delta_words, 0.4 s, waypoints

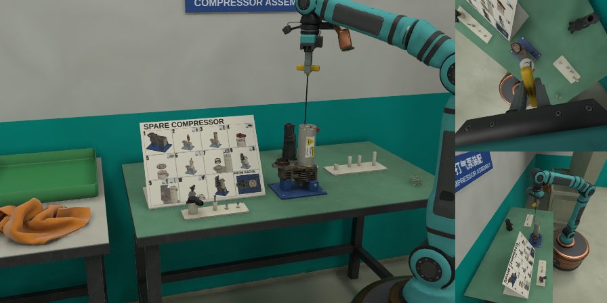R 280 260 1655, 0 100 -1, 29 0 96, 17. Camera 1444, 0 32 95, 100 0 0

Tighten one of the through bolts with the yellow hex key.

R left 1 up 6 ccw 35 close 17
